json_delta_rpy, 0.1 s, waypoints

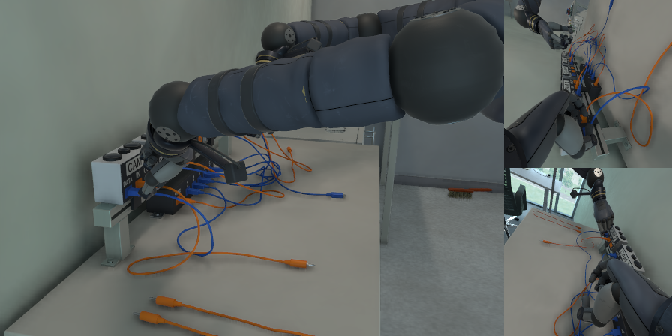R 525 10 144, -15 8 -99, 38 92 1, 16, tips 17 25 106, 17 68 107, 7 44 74, -10 40 66, -21 39 60. L 633 295 119, 60 -5 -80, -1 100 -7, 6, tips 18 -32 106, 18 -64 108, 6 -43 74, -10 -40 66, -22 -39 59. Base. Camera 276 953 397, 26 -91 -31, -96 -28 1

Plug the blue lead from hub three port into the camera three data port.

{"right": {"position": {"x": -0.6, "y": -0.1, "z": 0.5}, "thumb": {"thumb_x": 0.0, "thumb_y": -0.1, "thumb_z": 0.4}, "index": {"index_x": -0.2, "index_y": 0.1, "index_z": -0.1}, "middle": {"middle_x": 0.0, "middle_y": 0.2, "middle_z": -0.7}, "little": {"little_x": 0.2, "little_y": -0.1, "little_z": 0.1}}, "left": {"position": {"x": -21.1, "y": -0.1, "z": 20.8}, "rotation": {"roll": -0.1, "pitch": -0.4, "yaw": 0.5}, "grip": 0.09, "thumb": {"thumb_x": 0.0, "thumb_y": 2.5, "thumb_z": 0.0}, "index": {"index_x": 0.0, "index_y": -1.9, "index_z": 0.0}, "middle": {"middle_x": -0.1, "middle_y": 0.0, "middle_z": 0.2}, "ring": {"ring_x": -0.1, "ring_y": -0.1, "ring_z": -0.8}, "little": {"little_x": 0.5, "little_y": 0.0, "little_z": -0.4}}, "base": {"forward": -0.1, "left": 0.0, "turn_left": 0.0}}
